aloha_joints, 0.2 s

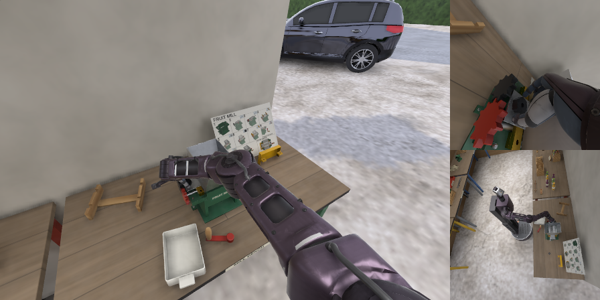R joints 77 15 -110 50 49 -60 67, 660 -162 191, -7 -30 -95, 97 -24 1, 25, tips 12 13 104, 13 65 105, 5 36 62, -8 34 54, -18 32 49. Torso joints 840. Base. Head -29 38. Camera 128 -43 773, 68 -38 -62, -49 -87 0
[1.348, 0.254, -1.914, 0.872, 0.852, -1.048, 1.166, 0.31, 0.012, 0.013, 0.104, 0.013, 0.065, 0.105, 0.005, 0.036, 0.062, -0.008, 0.034, 0.054, -0.018, 0.032, 0.049, 0.840, 0.000, 0.000, 0.000, -0.508, 0.672]

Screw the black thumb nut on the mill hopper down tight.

[1.373, 0.407, -1.937, 1.074, 0.802, -0.799, 0.927, 0.31, 0.012, 0.014, 0.105, 0.013, 0.065, 0.105, 0.005, 0.036, 0.062, -0.008, 0.034, 0.056, -0.018, 0.033, 0.050, 0.840, 0.000, 0.000, 0.000, -0.508, 0.672]
